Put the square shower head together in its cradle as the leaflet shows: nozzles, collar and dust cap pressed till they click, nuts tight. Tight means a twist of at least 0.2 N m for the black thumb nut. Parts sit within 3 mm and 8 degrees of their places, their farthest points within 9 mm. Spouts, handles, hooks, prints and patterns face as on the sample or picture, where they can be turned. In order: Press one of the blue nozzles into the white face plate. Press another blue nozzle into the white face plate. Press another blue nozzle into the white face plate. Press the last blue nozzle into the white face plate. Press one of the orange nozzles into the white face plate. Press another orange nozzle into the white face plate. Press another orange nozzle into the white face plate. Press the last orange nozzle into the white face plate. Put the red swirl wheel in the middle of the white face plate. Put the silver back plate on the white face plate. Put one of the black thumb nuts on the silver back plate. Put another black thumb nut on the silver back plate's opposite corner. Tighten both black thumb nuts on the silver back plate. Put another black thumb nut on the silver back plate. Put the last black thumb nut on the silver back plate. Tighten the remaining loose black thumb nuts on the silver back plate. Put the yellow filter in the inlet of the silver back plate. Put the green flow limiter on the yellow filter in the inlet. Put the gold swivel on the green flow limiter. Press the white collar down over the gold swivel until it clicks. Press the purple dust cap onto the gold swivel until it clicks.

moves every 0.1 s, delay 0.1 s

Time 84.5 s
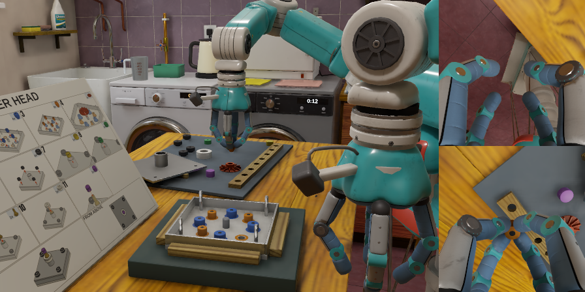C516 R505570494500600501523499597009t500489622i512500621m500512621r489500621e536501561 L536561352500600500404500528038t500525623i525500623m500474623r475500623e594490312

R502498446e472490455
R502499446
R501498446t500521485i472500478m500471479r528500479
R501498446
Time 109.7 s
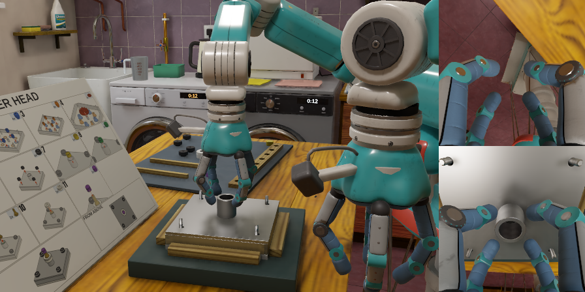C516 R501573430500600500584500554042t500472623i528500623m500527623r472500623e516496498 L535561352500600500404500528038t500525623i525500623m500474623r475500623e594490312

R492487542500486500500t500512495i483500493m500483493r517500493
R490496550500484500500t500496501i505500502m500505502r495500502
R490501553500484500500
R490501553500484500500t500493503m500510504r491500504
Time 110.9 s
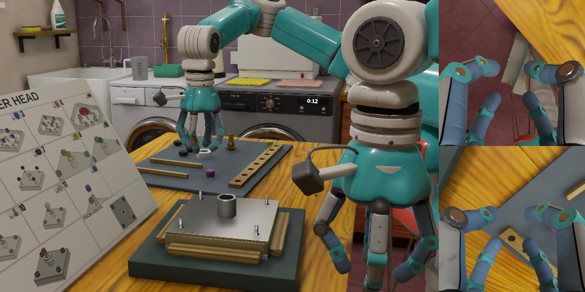C516 R488569493500600500531500595038t500474623i525500623m500526623r475500623e528501552 L535561352500600500404500528038t500525623i525500623m500474623r475500623e594490312

R489501553500483500500e521508526
R490501552500483501500
R490501552500483500500
R489501553501483500500
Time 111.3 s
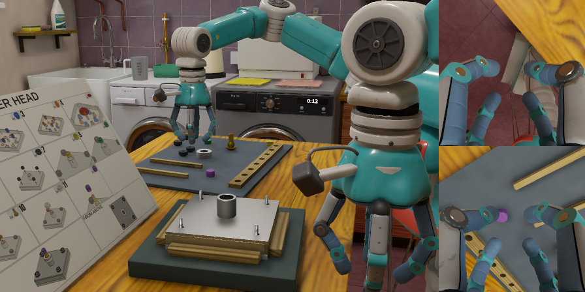C516 R483571516500600499506501600038t500474623i525500623m500526623r475500623e537505564 L536561352500600500404500528038t500525623i525500623m500474623r475500623e594490312

R489501554501483500500
R489501553500483500500
R489502552500483501500
R490505549500483501500
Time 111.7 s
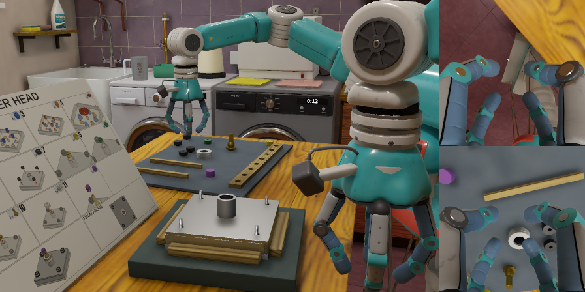C516 R478572539500600500481500598038t500474623i525500623m500526623r475500623e543509571 L536561352500600500404500528038t500525623i525500623m500474623r475500623e594490312

R492516540500486500500
R494526529500490500500
R496527516e496505499
R499521506
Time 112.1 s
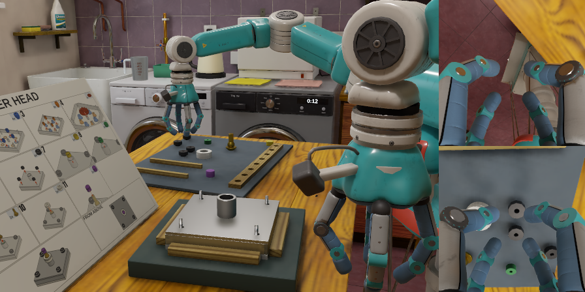C516 R474579557500600499462501592038t500474623i525500623m500526623r475500623e544513573 L536561352500600500404500528038t500525623i525500623m500474623r475500623e594490312

R500511500
hold
hold
hold
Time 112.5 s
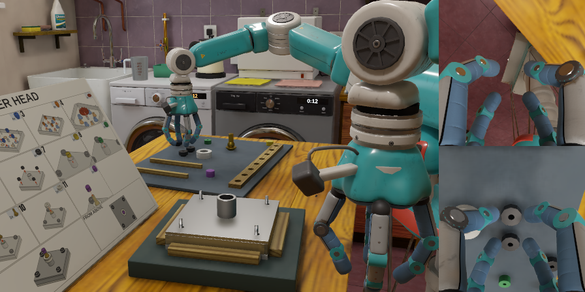C516 R473585558500600500461500592038t500474623i525500623m500526623r475500623e543514572 L536561352500600500404500528038t500525623i525500623m500474623r475500623e594490312

hold
R501506500
R501514499t500504500i497500500m500496500r504500500
R501517499t500512500i489500500m500489500r511500500
R500514500t500505498i494500498m500493497r507500497
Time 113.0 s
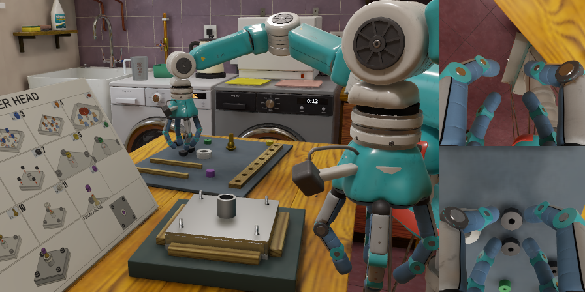C516 R473588558500600500461500592037t500475623i525500623m500525623r475500623e543514572 L536561352500600500404500528038t500525623i525500623m500474623r475500623e594490312

R501508501t500502500i498500500m500497500r503500500
Rt500500501i496500500r504500500
R501499500t500505499i493500498m500494498r506500498
Rt500512494i484500492m500483492r516500492
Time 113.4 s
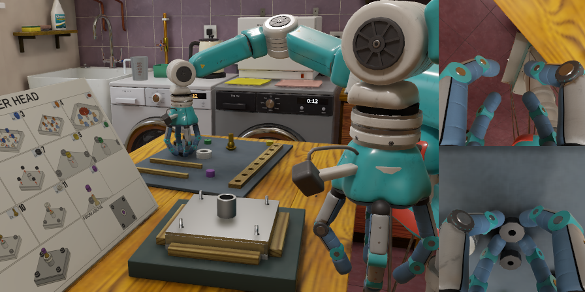C516 R473592558500600500461500592025t500481623i519500623m500519623r482500623e542516572 L536561352500600500404500528038t500525623i525500623m500474623r475500623e594490312

Rt500517490i477500486m500476486r524500485
R500497500i477500486
R501489500i478500487
R501478500r522500487
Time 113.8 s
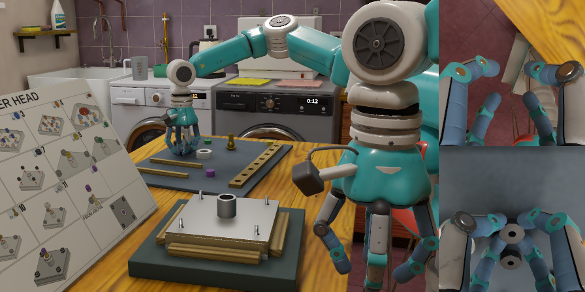C516 R473592558500600500461500592018t500484622i516500622m500516622r484500622e542516572 L536561352500600500404500528038t500525623i525500623m500474623r475500623e594490312

R501464500
R501453498
R502451489501499500500
R503456477
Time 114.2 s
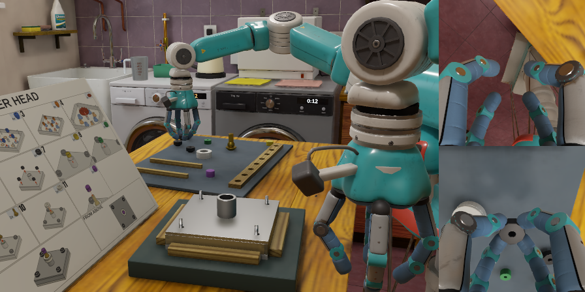C516 R473578557500600499461500592018t500484622i516500622m500516622r484500622e544512573 L536561352500600500404500528038t500525623i525500623m500474623r475500623e594490312

R503470461500498500500e494486491
R504485450500498500500e489490489
R504495445500498500500e485493487
R504499445500498500500e483493484
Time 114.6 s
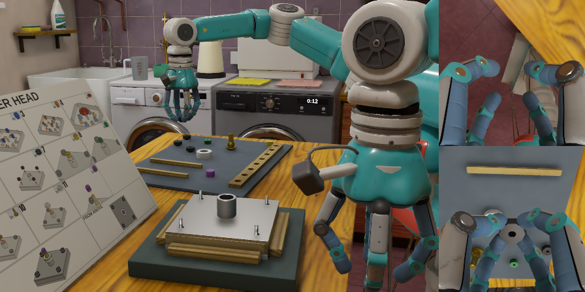C516 R474565542500600500459500591018t500484622i516500622m500516622r484500622e542508570 L536561352500600500404500528038t500525623i525500623m500474623r475500623e594490312

R504499444500498500500e481493481
R505498444500498500500
R505498445499498500500
R505499444499498500500
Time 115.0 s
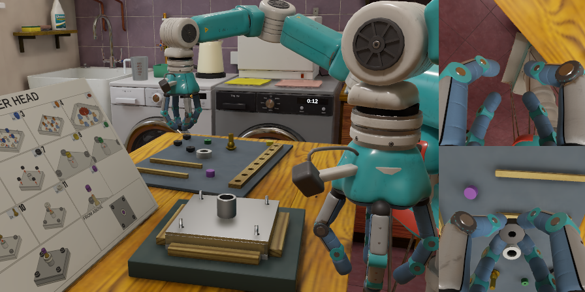C516 R476565518500600501456499590018t500484622i516500622m500516622r484500622e534505562 L536561352500600500404500528038t500525623i525500623m500474623r475500623e594490312

R504499445500498500500
R504498445500498500500e478493466
R504498445500498500500e480492464
R504498445500498500500
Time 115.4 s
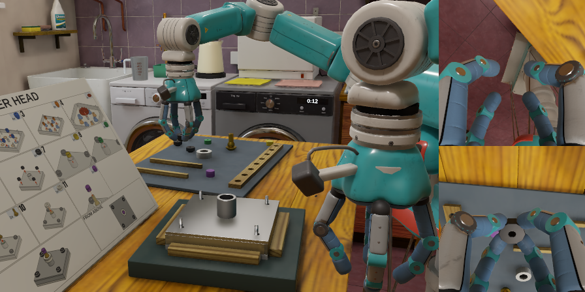C516 R478565493500600500453500588018t500484622i516500622m500516622r484500622e525503549 L535561352500600500404500528038t500525623i525500623m500474623r475500623e594490312

R504498445500497500500
R504499445
R504499445499498500500
R505498444499498500500e489499454
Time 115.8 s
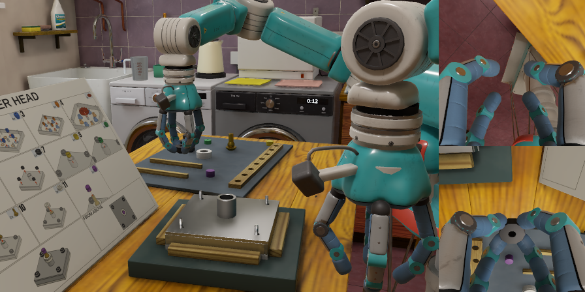C516 R479565470500600501450499587018t500484622i516500622m500516622r484500622e517501531 L535561352500600500404500528038t500525623i525500623m500474623r475500623e594490312

R505498444500498500500e493498451
R504498445500498501500
R504499445500497501500
R504499445
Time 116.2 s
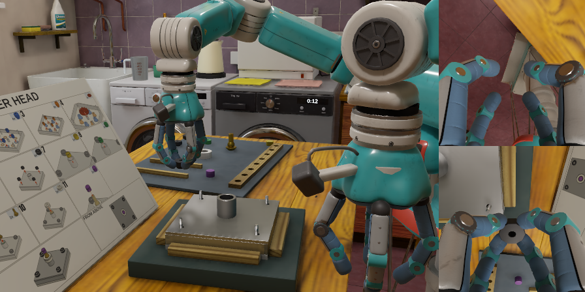C516 R481565445500600501448500585018t500484622i516500622m500516622r484500622e513502510 L536561352500600500404500528038t500525623i525500623m500474623r475500623e594490312

R504500447499498500500
R504502452499498500500
R503509468
R502515484
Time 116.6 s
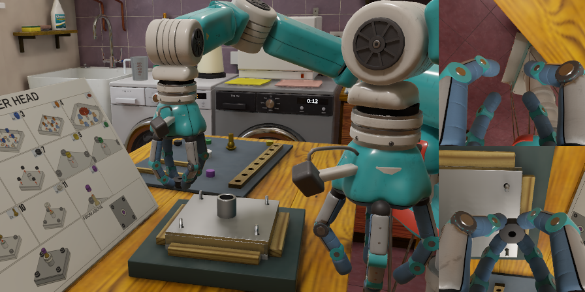C516 R483566423500600500445500583018t500484622i516500622m500516622r484500622e514506488 L536561352500600500404500528038t500525623i525500623m500474623r475500623e594490312

R500511496t500514493
hold
hold
hold
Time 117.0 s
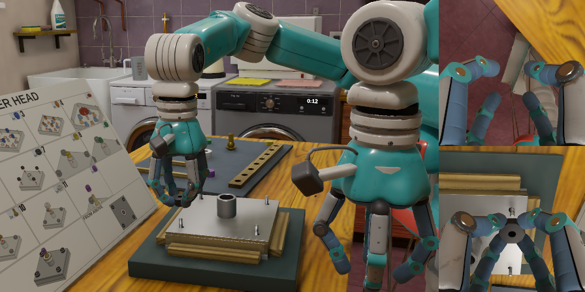C516 R483571418500600500445500583018t500484622i516500622m500516621r484500622e514509484 L535561352500600500404500528038t500525623i525500623m500474623r475500623e594490312

hold
R501501501
R501503500
R501504500
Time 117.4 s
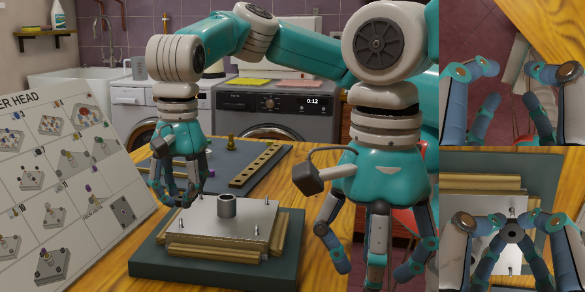C516 R483571418500600500445500583018t500484622i516500622m500516621r484500622e514510484 L536561352500600500404500528038t500525623i525500623m500474623r475500623e594490312

R501504500
R501505500
R500505500
R500504500
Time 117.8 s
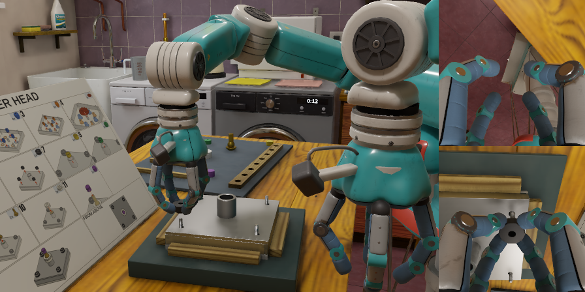C516 R483574418500600500445500583018t500484622i516500622m500516621r484500622e514511484 L536561352500600500404500528038t500525623i525500623m500474623r475500623e594490312

R501504501
R501504501
R501504500
R501504500
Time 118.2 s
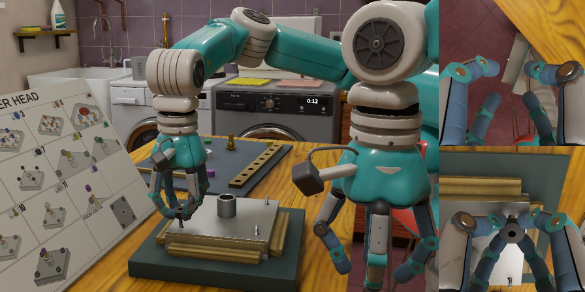C516 R483576419500600500445500583018t500484622i516500622m500516621r484500622e513512485 L536561352500600500404500528038t500525623i525500623m500474623r475500623e594490312

R501504500
R501504500
R501503500
hold
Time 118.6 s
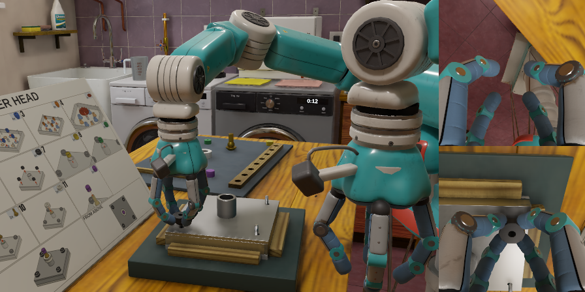C516 R483579418500600500445500583018t500484622i516500622m500516621r484500622e513513484 L535561352500600500404500528038t500525623i525500623m500474623r475500623e594490312

R501499500
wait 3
Rt500514492i478499487r522499487
Ri478499487r522499487
R501497500i478499487r522499487
Ri478499487r522499487
Ri478499487r522499487
Ri478499487r522499487
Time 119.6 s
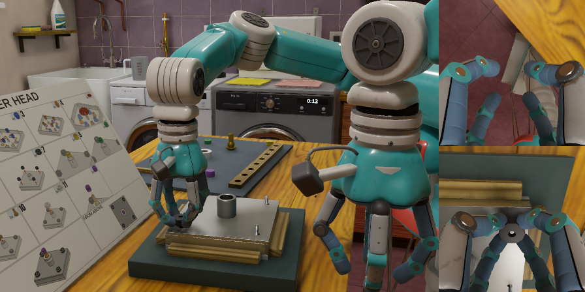C516 R483579418500600500445500583018t500484622i516500622m500516622r484500622e513514484 L535561352500600500404500528038t500525623i525500623m500474623r475500623e594490312

Rt500510495i484499492m500484492r516499492
R501497500t500503499i495500498m500495498r505500498
R501497500t500499500i501500500m500501500r499500500
Rt500498500i502500500m500502500r498500500
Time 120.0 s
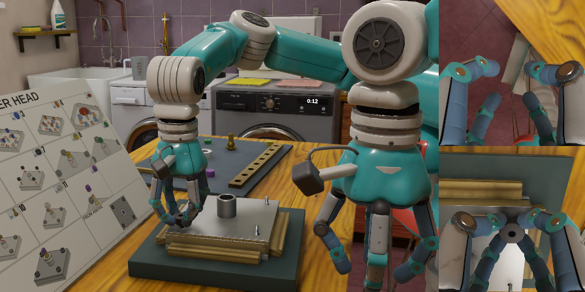C516 R483579418500600500445500583019t500483622i517500622m500516622r484500622e513513484 L536561352500600500404500528038t500525623i525500623m500474623r475500623e594490312

Rt500497500i503500500m500503500r497500500
Rt500496500i504500500m500504500r495500500
Rt500494500i506500500m500507500r493500500
Ri506500501m500506501
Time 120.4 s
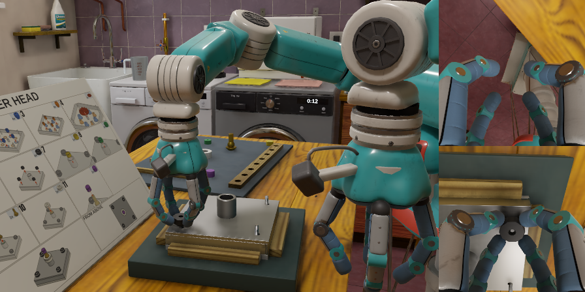C516 R483578418500600500445500583026t500480623i520500622m500519622r481500622e513513484 L535561352500600500404500528038t500525623i525500623m500474623r475500623e594490312

Rt500496501r496500501
Rm500503501
R501499501
Rt500499500i501500500r499500500
hold
R500499500
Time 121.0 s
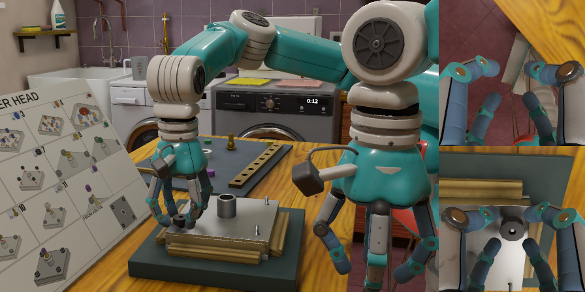C516 R483578418500600500445500583039t500474623i526500623m500526623r474500623e513513484 L535561352500600500404500528038t500525623i525500623m500474623r475500623e594490312

hold
R501493501
R502483501t500501500
R501474510500498500500
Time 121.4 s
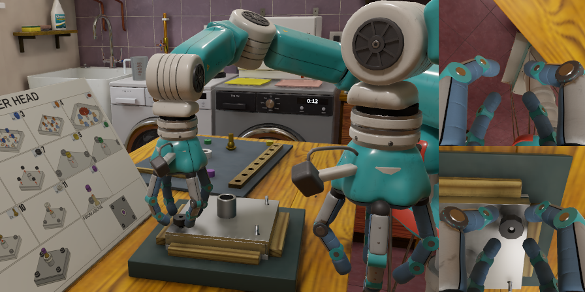C516 R483577419500600500445500583039t500474623i526500623m500526623r474500623e513513485 L535561352500600500404500528038t500525623i525500623m500474623r475500623e594490312

R500470525500497500500
R499477540500495500500e498479539
R500490550500494500500
R500498555500494500500
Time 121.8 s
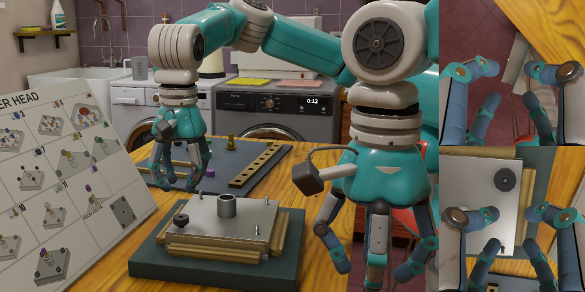C516 R483567431500600500440500580038t500475623i526500623m500526623r474500623e513506495 L536561352500600500404500528038t500525623i525500623m500474623r475500623e594490312

R499501558500493500500
R499501556501493500500
R499501555501494500500
R499501556500494500500e511499548
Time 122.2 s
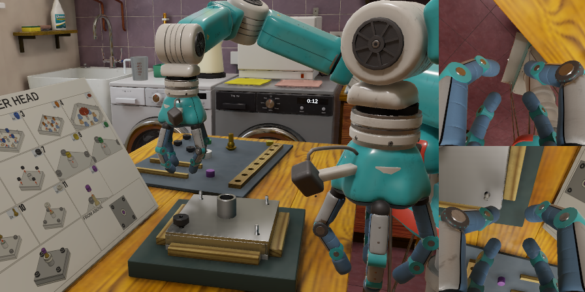C516 R482568455500600500432500574038t500475623i526500623m500526623r474500623e513503518 L535561352500600500404500528038t500525623i525500623m500474623r475500623e594490312

R499501556500493500500e514500547
R499500556500493500500e516502545
R499500556501493500500e518504542
R499501557501493500500e520505540
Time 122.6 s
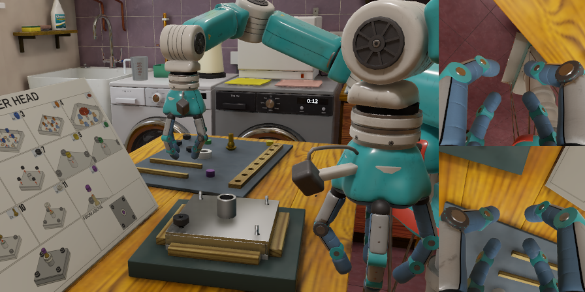C516 R481569480499600499425500566038t500475623i526500623m500526623r474500623e518503539 L536561352500600500404500528038t500525623i525500623m500474623r475500623e594490312

R499501556500494499500e522506538
R499501556500494500500e524505535
R499501555500493500500
R499500555500493500500
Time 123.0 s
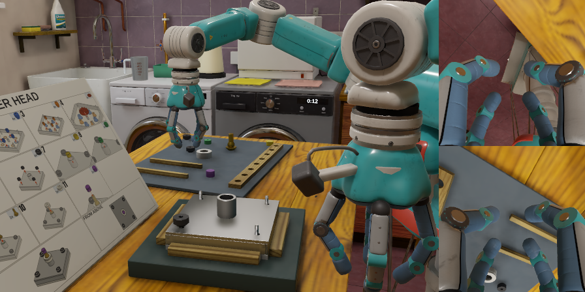C516 R480570504500600500419500559038t500475623i526500623m500526623r474500623e528506556 L536561352500600500404500528038t500525623i525500623m500474623r475500623e594490312

R499500556501494500500
R499501556501494500500
R499501556500493500500
R499501556500493500500
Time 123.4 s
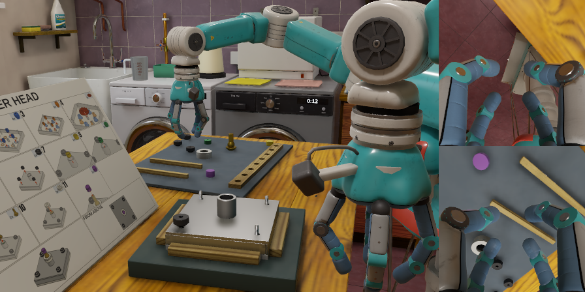C516 R479571528500600500414500551038t500475623i526500623m500526623r474500623e539509568 L536561352500600500404500528038t500525623i525500623m500474623r475500623e594490312

R498500556500493500500
R498501555500493500500e516501510
R499502555500493500500
R499510550500494500500
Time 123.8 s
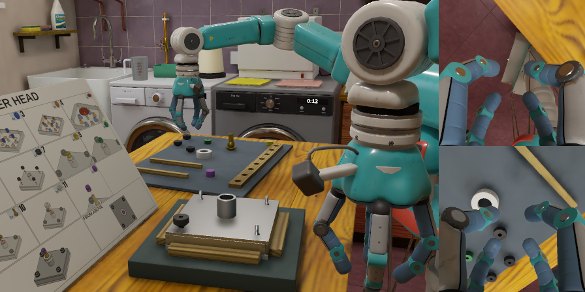C516 R478572553500600499409500541038t500475623i526500623m500526623r474500623e547511574 L535561352500600500404500528038t500525623i525500623m500474623r475500623e594490312

R499523541501495500500
R499529527
R500526512
R500516502500499500500
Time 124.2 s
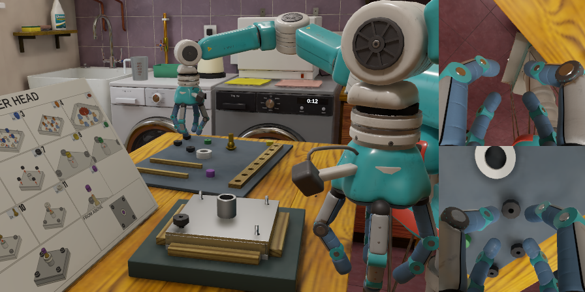C516 R478581568500600500407500536038t500475623i526500623m500526623r474500623e549514576 L535561352500600500404500528038t500525623i525500623m500474623r475500623e594490312

R500506500
hold
R501498500
hold
R501503499
R501511498t500501500i499500500m500499500r501500500
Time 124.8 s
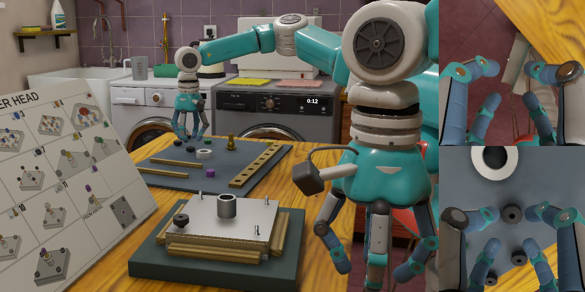C516 R478585568500600500406500535038t500475623i526500623m500526623r474500623e549515576 L536561352500600500404500528038t500525623i525500623m500474623r475500623e594490312

R501516499t500510500i491500500m500491500r509500500
R501516499t500503499i497500499m500497499r503500499
R501511499t500509496i488500495m500488495r512500495
R501504500500500501500t500505500i495500500m500495500r505500500
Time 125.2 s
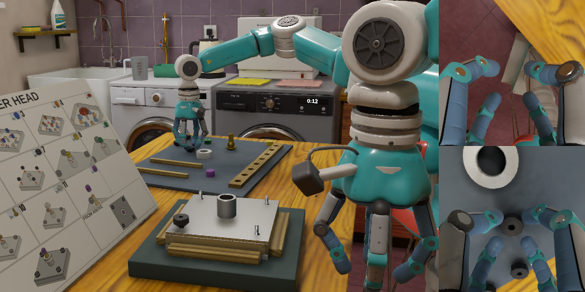C516 R478591568500600500406500535028t500480623i522500623m500522623r478500623e547516576 L536561352500600500404500528038t500525623i525500623m500474623r475500623e594490312

Rt500503501i498500501m500498501r502500501
Rt500501499i498500499m500497499r502500499
Rt500508495i487500493m500486493r513500493 L499499502500498500500
Rt500514491i479500487m500478486r521500487 L496499506500495500500
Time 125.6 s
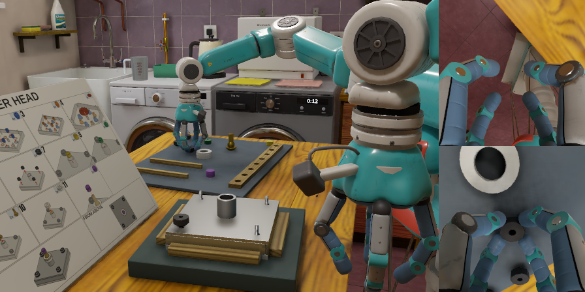C516 R478592567499600500406500535023t500482623i519500623m500519623r481500623e548516576 L536561352500600500404500528038t500525623i525500623m500474623r475500623e594490312

R501493500r521500488 L492499511500490500500
R501484500i481500489m500480488r519500489 L488499516500486500500
R500471500m500481489 L486499519500483500500
R501459500 L485499520500481500500
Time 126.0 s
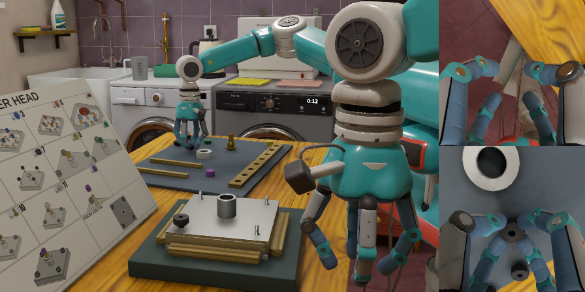C516 R478589567500600500406500535019t500484621i516500621m500516621r484500621e548516576 L532561356500600500401500515038t500525623i525500623m500474623r475500623e589488316

R503453495500499500500 L485499520500481500500
R506453487500497500500 L485499520500481501500e481489520
R509463477500492500500 L485499520501481501500
R512478468500487500500 L485498520500481500500
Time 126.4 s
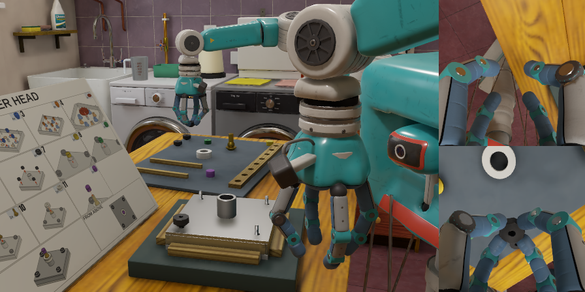C516 R479571565499600500406499533019t500484621i516500621m500516621r484500621e551512577 L525562365500600500401500486038t500525623i525500623m500474623r475500623e580484323

R514490460501483499500 L484499520500481500500
R515496455501481499500 L484499521500481501500
R516498453500481500500 L485499520501481501500
R516499452499482500500e493494494 L485499520500481500500
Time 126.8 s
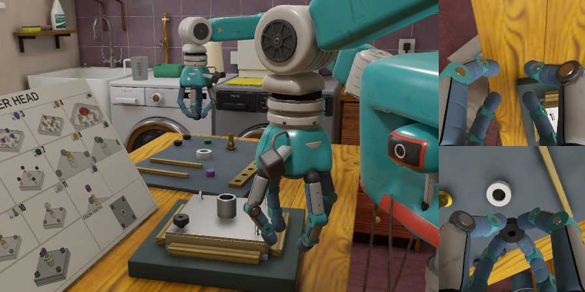C516 R484565548500600501401500511019t500484621i516500621m500516621r484500621e552511576 L518562374500600500409500459038t500525623i525500623m500474623r475500623e572481332

R516499452500482500500 L485499520500481500500
R516499452500482500500 L485499520500481500500
R516499452500482500500 L485499520500481500500e486497525
R516499453500482500500 L485499521500481500500
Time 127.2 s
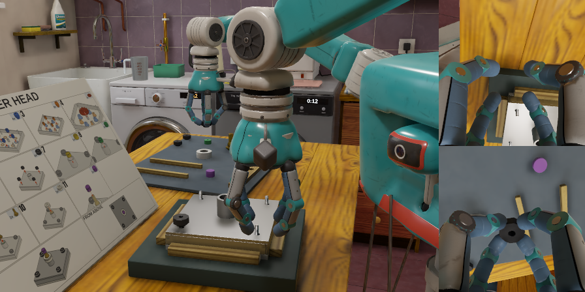C516 R491565527499600501401500483019t500484621i516500621m500516621r484500621e548508574 L511562382500600500424500435038t500525623i525500623m500474623r475500623e565480342

R516499452500481500500 L484499521501481501500
R516499452500481499500 L485499520501481501500
R516498452499482500500e477491477 L485499520500481500500
R516498453499482500500e477490474 L485499520500481500500
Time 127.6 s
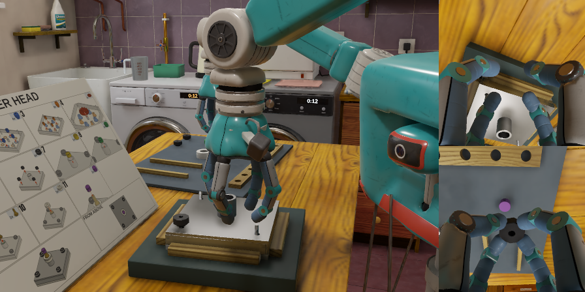C516 R498565506500600501410500457019t500484621i516500621m500516621r484500621e539506567 L504562391500600500446500416038t500525623i525500623m500474623r475500623e560480352

R516499453500482500500e475492470 L485499520500481500500
R516499452500482500500e475494469 L485499520500481500500
R516499452500481500500e475494465 L485499520500481501500
R516498453500481500500e476496462 L485499520500481501500
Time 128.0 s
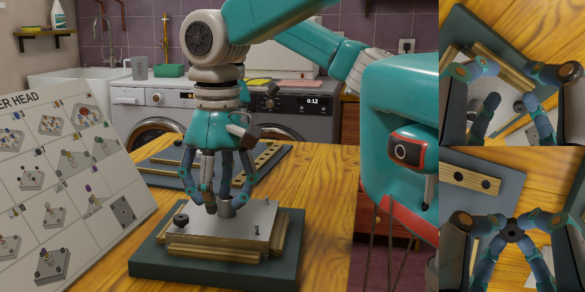C516 R505565486500600500425500434019t500484621i516500621m500516621r484500621e528502554 L498562400501600500472500404038t500525623i525500623m500474623r475500623e555482363

R517498452500482500500e478495459 L485499521500481500500
R516499452500482500500e481495457 L485500521501481500500
R515499452500482500500e483497456 L485499520501481501500
R516499452499482500500e486499454 L486499519500481501500
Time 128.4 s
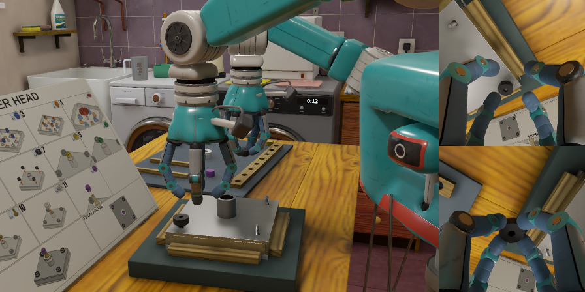C516 R511565465500600501446500416019t500484621i516500621m500516621r484500621e519500536 L491563409500600500501500400038t500525623i525500623m500474623r475500623e550486373

R515499454499482500500 L487503518500482500500
R514501460500483500500 L489509516500484500500
R510507470500487500500 L491514511500489500500
R506513484 L495518506
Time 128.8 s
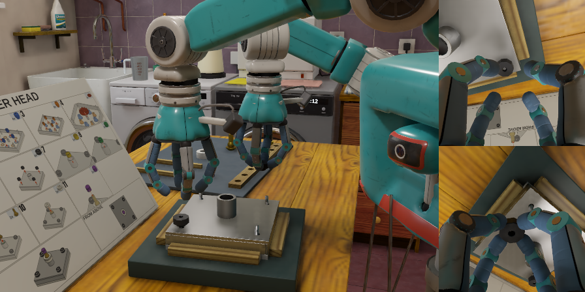C516 R518566445500600500470500405019t500484621i516500621m500516621r484500621e514500517 L485565417500600500527500404038t500525623i525500623m500474623r475500623e546493383

R503512494 L498515503
R501506499
hold
hold
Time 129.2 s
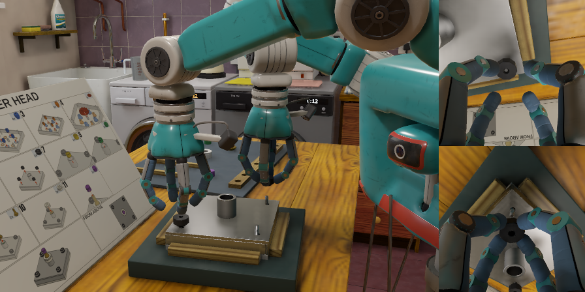C516 R519571441500600500475500403019t500484621i516500621m500516621r484500621e512503512 L483571418501600500531500405038t500525623i525500623m500474623r475500623e544497384

R501498500
L501499500
R501499500
R501501500 L501501501
R501504500 L501503502
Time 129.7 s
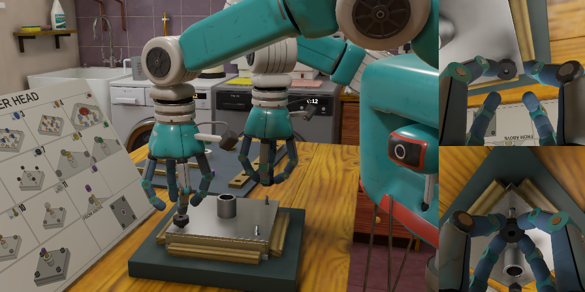C516 R519571441500600500475500403019t500484621i516500621m500516621r484500621e512503512 L483571418500600500531500405038t500525623i525500623m500474623r475500623e544497384

R501505500 L502504502
R501504500 L502504502
R501503500 L502504502
R501503500 L501504502
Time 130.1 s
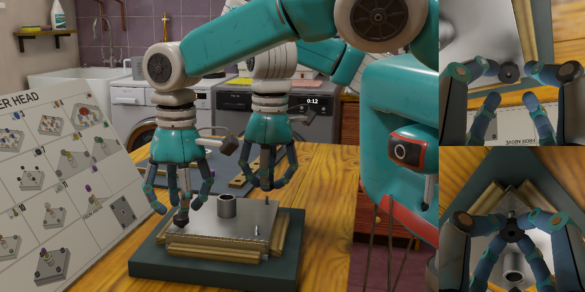C516 R519573441500600500475500403019t500484621i516500621m500516621r484500621e512504512 L483574419500600500531500405038t500525623i525500623m500474623r475500623e544497385

R501503500 L501504501
R501503501 L501504501
R501502501 L502504501
R500502500 L502505501
